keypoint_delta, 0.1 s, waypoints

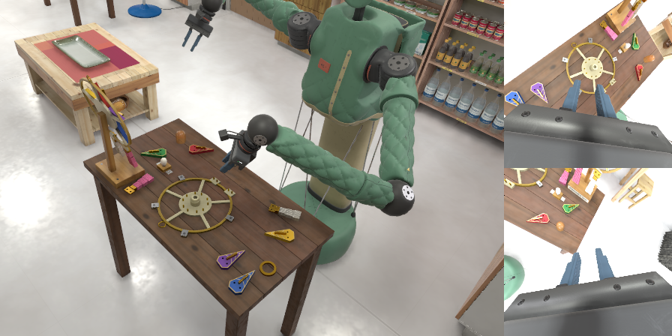R -208 782 1631, -44 81 -39, -89 -45 8, 28. L -15 849 963, -48 85 22, 14 -17 98, 28. Base. Camera 1159, 5 66 75, 100 -8 0

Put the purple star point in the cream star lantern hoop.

R482550448517515531520515501 L505580464503516464530512464 B500499499
